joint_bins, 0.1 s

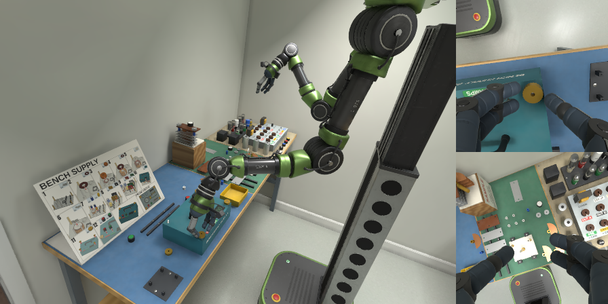R joints 17 12 128 48 -110 110, 534 -266 1243, 37 -4 -93, -26 -96 -6, 42, tips 0 -30 145, 12 29 147, -12 29 146. L joints 32 3 83 -29 -61 -127, 435 491 913, -1 -4 -100, 24 97 -4, 28, tips 0 23 145, 12 -22 147, -12 -22 147. Torso joints 828. Base. Camera 123 1056 1556, 35 -82 -46, -90 -44 9

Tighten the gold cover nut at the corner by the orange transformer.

128 128 128 128 128 128 84 128 128 128 128 128 128 128 128 128 126 136 118 123 102 165 57 128 128 128 128 128 128 128 128 128 128 128 128 128
